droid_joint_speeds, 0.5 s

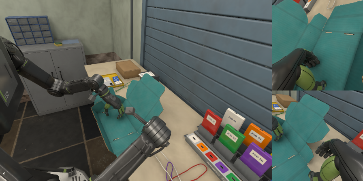R joints 39 41 -28 85 78 -69 -8, 543 -217 109, -14 35 -93, 86 51 6, 53, tips 15 13 124, 21 81 125, 4 81 125, -12 81 122, -28 83 110. L joints 29 14 -40 101 23 -84 12, 465 36 21, -10 7 -99, -84 53 13, 50, tips 14 -13 124, 21 -78 125, 4 -79 125, -12 -81 122, -28 -83 110. Torso joints 458. Base. Camera 319 -568 592, 36 76 -55, 91 -42 2

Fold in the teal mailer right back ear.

[-0.01, -0.17, 0.00, -0.38, -0.05, 0.21, -0.13, 0.45, 0.000, 0.000, 0.000, 0.000, 0.000, 0.000, 0.000, 0.000, 0.000, 0.000, 0.000, 0.000, 0.000, 0.000, 0.000, 0.00, 0.00, -0.01, -0.04, 0.01, 0.03, -0.02, 0.44, 0.000, 0.000, 0.000, 0.001, -0.006, 0.002, 0.000, -0.002, 0.001, 0.000, 0.000, 0.000, 0.000, 0.000, 0.000, -0.001, 0.000, 0.000, 0.000]
